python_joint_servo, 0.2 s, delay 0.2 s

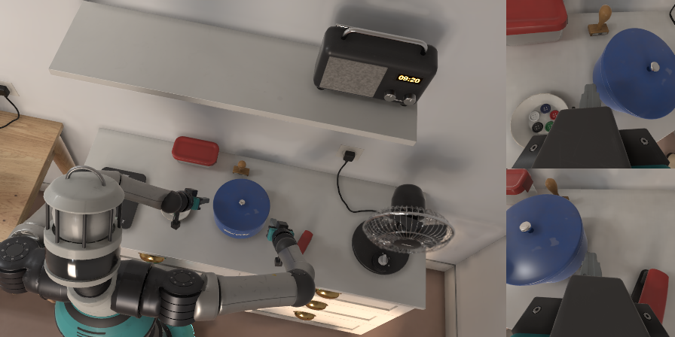R joints 49 69 -101 79 -121 -4 -143, 426 -381 65, 64 20 -74, 10 -98 -17, 0. L joints 69 1 -122 71 -148 34 -74, 453 -131 70, 46 -36 -81, -23 -93 29, 0. Torso joints 395. Camera -179 -292 1566, 47 1 -88, 18 -98 8
right.servo_j([0.852, 1.206, -1.769, 1.375, -2.116, -0.065, -2.498])
right.gripper.move(0.000)
left.servo_j([1.197, 0.012, -2.126, 1.240, -2.588, 0.602, -1.296])
left.gripper.move(0.000)
torso.move(0.395)

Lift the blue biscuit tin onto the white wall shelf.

right.servo_j([0.697, 1.139, -1.551, 1.340, -2.109, 0.011, -2.574])
left.servo_j([1.152, -0.084, -2.141, 1.068, -2.525, 0.541, -1.351])
